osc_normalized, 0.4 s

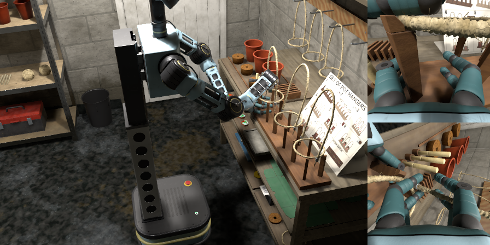R 588 79 906, 28 76 -59, 20 55 81, 20, tips 18 -18 131, 19 18 131, -19 17 131, -19 -17 131. L 584 26 806, 98 -20 -9, -20 -98 0, 51, tips 18 34 131, 19 -33 130, -19 -33 131, -19 33 131. Base. Camera -102 -1537 1931, 12 80 -59, 98 -19 -7

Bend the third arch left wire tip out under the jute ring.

[-0.001, -0.002, -0.017, 0.000, 0.000, 0.000, 0.63, 0.000, 0.000, 0.000, 0.000, 0.000, 0.000, 0.000, 0.000, 0.000, 0.000, 0.000, 0.000, 0.004, -0.004, 0.028, -0.030, 0.002, 0.034, -0.19, 0.002, 0.032, 0.002, 0.000, -0.035, 0.002, 0.000, -0.034, 0.001, 0.000, 0.034, 0.002, 0.000, 0.000, 0.000]
